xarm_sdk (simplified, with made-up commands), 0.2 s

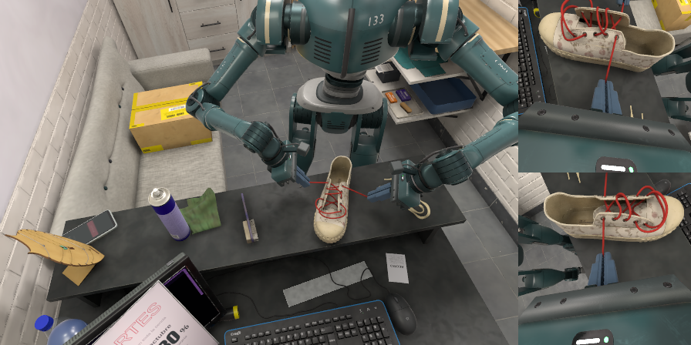R 422 -76 59, -5 56 -83, 99 10 0, 2. L 441 107 51, -6 -64 -77, -100 9 1, 2. Base. Camera 951 -30 785, -59 -19 -79, -20 98 -9
right.set_servo_cartesian([422.4, -75.7, 59.0, 179.7, -33.9, 95.9])
right.set_gripper_position(16)
left.set_servo_cartesian([441.2, 107.1, 50.6, 179.1, -39.7, -94.3])
left.set_gripper_position(15)
base.move(0.0, 0.0, 0.0)

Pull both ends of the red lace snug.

right.set_servo_cartesian([421.4, -81.8, 57.0, 179.7, -33.9, 95.9])
right.set_gripper_position(0)
left.set_servo_cartesian([442.5, 116.4, 50.6, 179.1, -39.7, -94.3])
left.set_gripper_position(0)
